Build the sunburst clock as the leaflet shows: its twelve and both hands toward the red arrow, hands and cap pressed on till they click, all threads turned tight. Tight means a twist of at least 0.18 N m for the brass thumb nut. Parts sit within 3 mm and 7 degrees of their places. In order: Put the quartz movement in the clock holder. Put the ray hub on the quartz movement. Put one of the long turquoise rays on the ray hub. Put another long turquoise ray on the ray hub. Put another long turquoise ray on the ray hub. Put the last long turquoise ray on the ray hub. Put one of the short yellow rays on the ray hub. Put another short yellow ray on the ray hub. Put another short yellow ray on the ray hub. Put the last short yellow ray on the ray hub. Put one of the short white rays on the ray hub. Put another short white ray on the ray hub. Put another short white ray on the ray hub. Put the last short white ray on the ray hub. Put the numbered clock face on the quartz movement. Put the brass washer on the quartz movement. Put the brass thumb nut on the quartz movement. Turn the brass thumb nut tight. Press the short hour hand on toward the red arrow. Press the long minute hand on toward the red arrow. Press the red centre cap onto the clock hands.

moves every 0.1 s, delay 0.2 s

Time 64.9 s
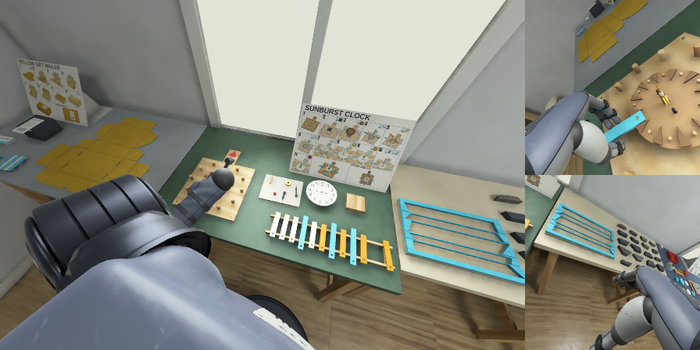C552 R642619214500600500563500578096t515488623i521606624m504606625r487607622l472604602e580600139 L444669351495600502596505473024t515473624i524434626m507434625r490459559l478459554e422627279 E539552

Lr500500502l500500502
Lr500500502
L501495499499502500500t500497499i499503499m500501499r500500503l501501502
L504486498499505500500t500492499i499505499m500503499r500500501l501501500
L513482496499516500500t500498500i500502500m500501500r500500502l501501501
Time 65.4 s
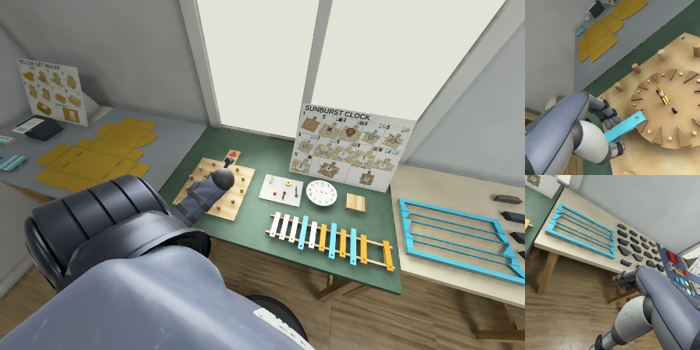C552 R642619214500600500563500578096t515488623i521606624m504606625r487607622l472604602e580600139 L444669351495600502596505473025t515473624i524433626m507434625r490460564l478460558e422627279 E539552

L526486492499531500500t500496499i500502500m500502500r500500499l501500500e476486500
L535491488498542500500t500502501i500499501m500500501r500500501l500500501e470480501
L539494486498546499500i500499500e469477504
L541496486498548499500i500499500e471476508
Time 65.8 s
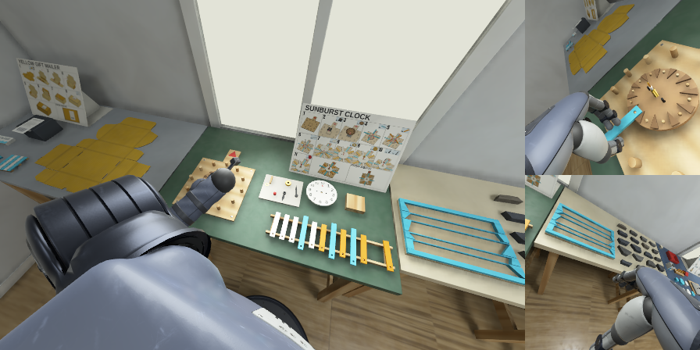C552 R642619214500600500563500578096t515488623i521606624m504606625r487607622l472604602e579600139 L450663349495600501587505451018t515469624i524437625m507436625r490460565l479461559e417624280 E539552

L541497486498548499500t500501500e473474514
L542497486498548499500e477473520
L544497485498548499500e482474525
L546498485498548498500e488476530
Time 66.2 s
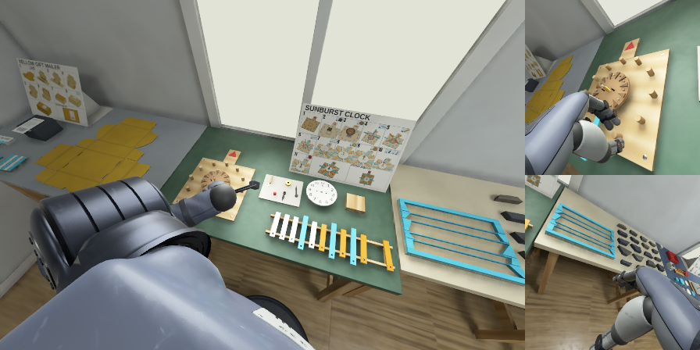C552 R642619214500600500563500578096t515488623i521606624m504606625r487607622l472604602e580600139 L467661344496600501536503407019t515470625i524436625m507436626r490460566l478461559e405614284 E539552

L547498485498548498500e494478535
L550498484498548498500e502483538
L553498483498547498500e512489539
L556498482499546498500e521497538
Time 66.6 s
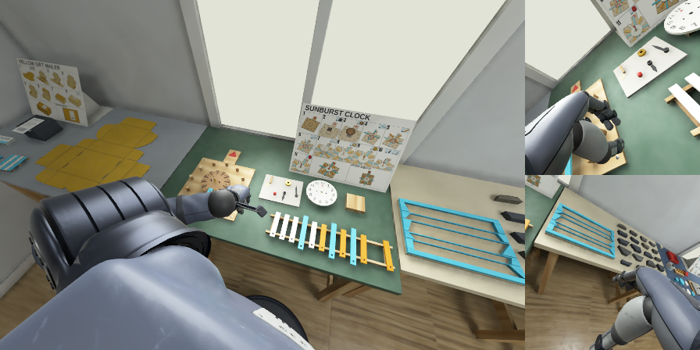C552 R642619214500600500563500578096t515488623i521606624m504606625r487607622l472604602e580601139 L486660337497600501467500406020t515470624i524436625m507436626r490460566l478461559e400604296 E539552

L559499481499545497500e530506536
L561499481499542497500
L562499481499538497500
L563499480499533497500
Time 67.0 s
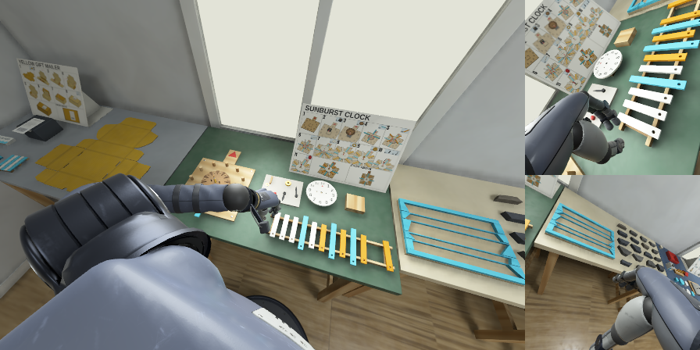C552 R642619214500600500563500578096t515488623i521606624m504606625r487607622l472604602e580601139 L509660329499600500415499447020t515470624i524436625m507436626r490460566l478461559e409604311 E539552

L563499480500528498500
L562500480500524498500
L562500480500520498500
L562501479500517498500
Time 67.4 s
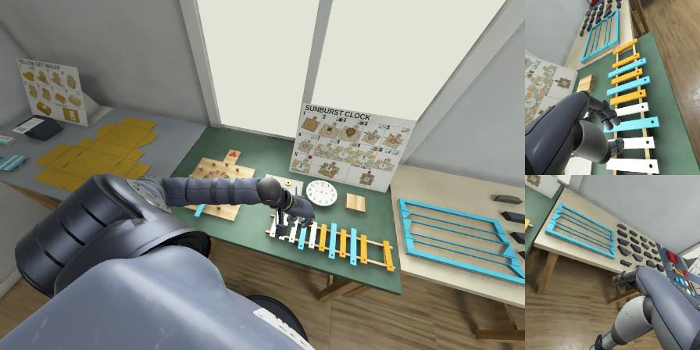C552 R642619214500600500563500578096t515488623i521606624m504606625r487607622l472604602e580600139 L535660320501600500400501493020t515470624i524436625m507436626r490460566l478461559e431612321 E539552

L562502479500514497500
L559503480500511498500
L554505482500508498500
L541508486500505498500
